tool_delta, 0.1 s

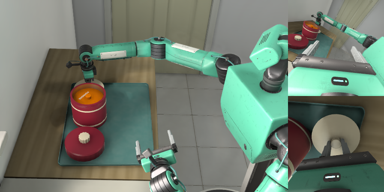R -251 1220 1475, 0 100 0, -28 0 96, 33. L 72 953 862, -12 8 99, 93 -34 15, 110. Base. Camera 2169, 2 66 75, 100 -4 0

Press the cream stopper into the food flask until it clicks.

R499500443500500484490 L500500500500500500500 B500500500
